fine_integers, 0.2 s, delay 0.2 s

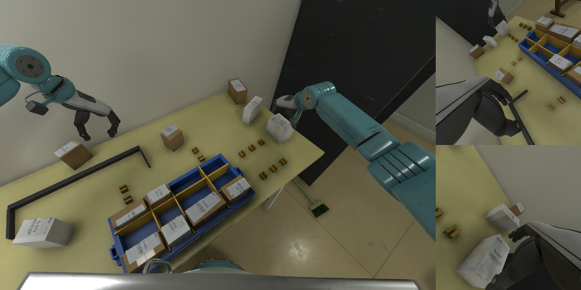R 674 -264 102, 15 -24 -96, 85 53 0, 96, tips 15 -12 123, 21 106 124, 4 106 126. L 469 359 216, -22 26 -94, -61 72 34, 46, tips 15 -16 124, 21 -77 125, 4 -77 125. Base. Head 1 52. Camera 125 1 611, 62 1 -79, 2 -100 0
67446,-26384,10245,14055,25227,-1962,9600,1504,-1226,12292,2114,10556,12427,424,10635,12552,46909,35938,21646,10238,-28003,-4951,4601,1457,-1602,12436,2099,-7708,12543,422,-7698,12498,0,0,0,167,9060

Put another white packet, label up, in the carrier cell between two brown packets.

67559,-26321,7335,13942,25286,-1945,9600,1513,-1210,12293,2107,10544,12444,428,10630,12558,46916,35940,21641,10239,-28003,-4951,4635,1461,-1613,12437,2095,-7684,12539,428,-7678,12490,-14,18,0,145,9071
